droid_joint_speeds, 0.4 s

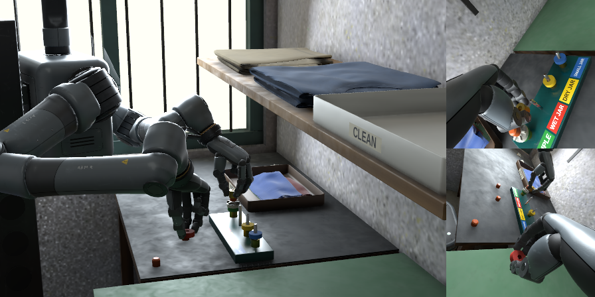R joints -67 26 61 123 -75 85 102, 140 -457 135, 0 -2 -100, 81 59 -1, 18, tips 17 28 123, 25 62 125, 6 64 124, -14 43 56. L joints 52 6 -70 108 24 -80 49, 388 -237 107, 2 -3 -100, -65 76 -3, 9, tips 17 -30 124, 24 -55 125, 6 -57 125, -14 -43 56. Torso joints 562. Base. Camera -443 -1588 633, 49 83 -26, 86 -51 -1

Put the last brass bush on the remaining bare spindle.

[0.00, 0.00, 0.00, 0.00, 0.00, 0.00, 0.00, 0.96, 0.000, 0.000, 0.000, 0.000, 0.000, 0.000, 0.000, 0.000, 0.000, 0.000, 0.000, 0.000, 0.05, -0.10, 0.00, -0.14, 0.00, 0.04, 0.00, 1.00, 0.000, 0.000, 0.000, 0.000, 0.000, 0.000, 0.000, 0.000, 0.000, 0.000, 0.000, 0.000, 0.000, 0.000, 0.000, 0.000]
